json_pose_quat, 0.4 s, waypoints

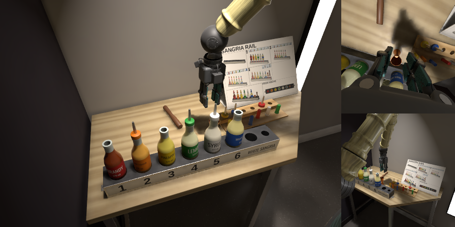R 684 -183 178, 0 1 -100, -26 -96 -1, 38. Camera 208 276 623, 68 -40 -61, -55 -84 -6
{"arm": {"position": [0.684, -0.183, 0.178], "rotation": [0.004, -0.991, 0.132, 0.000], "gripper": 0.038}}

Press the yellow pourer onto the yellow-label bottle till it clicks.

{"arm": {"position": [0.694, -0.269, 0.132], "rotation": [0.002, -0.992, 0.128, -0.003]}}
